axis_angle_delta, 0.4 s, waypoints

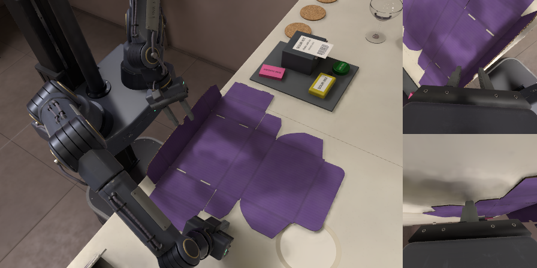R 611 -195 21, 0 72 -70, -100 0 0, 0. L 353 -3 99, 41 0 -91, -72 -61 -33, 40. Base. Camera 862 -509 940, -40 46 -79, 82 56 -10

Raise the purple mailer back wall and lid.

right position: 0.0 0.0 0.0; rotation: 0.97 -0.23 0.03 0.1
left position: -2.1 -1.9 -0.1; rotation: 0.42 0.03 -0.91 32.3
base: 0.0 0.0 0.0
